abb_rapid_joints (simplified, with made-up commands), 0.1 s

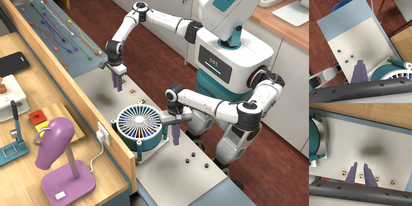R joints 104 65 -107 102 -85 85 -148, 451 -361 116, 0 0 -100, 5 -100 0, 26. L joints 109 23 -106 103 -81 88 -35, 438 115 148, 7 19 -98, 93 -36 -1, 0. Torso joints 342. Base. Camera 1010 739 1272, -41 -56 -72, -81 58 1
T_ROB_R: MoveAbsJ [104.4,65.5,-106.7,101.5,-85.1,85.2,-148.0], v10, fine, tool0;
T_ROB_R: g_MoveTo 25.5;
T_ROB_L: MoveAbsJ [109.0,23.4,-106.2,103.0,-81.1,88.1,-34.7], v10, fine, tool0;
T_ROB_L: g_MoveTo 0.0;
Set_torso [342.4];
Set_base [0.0,0.0,0.0];

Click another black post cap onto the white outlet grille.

T_ROB_R: MoveAbsJ [104.4,65.5,-106.6,101.5,-85.0,85.2,-148.0], v10, fine, tool0;
T_ROB_L: MoveAbsJ [108.8,24.0,-106.3,104.3,-81.9,87.7,-35.4], v60, fine, tool0;
Set_base [-0.2,0.0,0.0];
